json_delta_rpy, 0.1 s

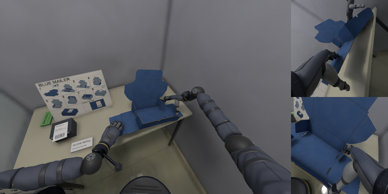R 593 -140 103, -35 34 -87, 80 60 -9, 96, tips 15 -26 115, 20 122 114, 6 118 117, -13 120 113, -28 116 93. L 388 187 104, 50 14 -86, -82 40 -41, 96, tips 15 12 123, 21 -103 125, 4 -106 125, -12 -107 122, -28 -104 102. Base. Camera 130 4 703, 69 4 -73, 5 -100 0

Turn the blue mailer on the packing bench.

{"right": {"position": {"x": 0.6, "y": -0.6, "z": -2.2}, "rotation": {"roll": -0.8, "pitch": -0.9, "yaw": 0.1}}}
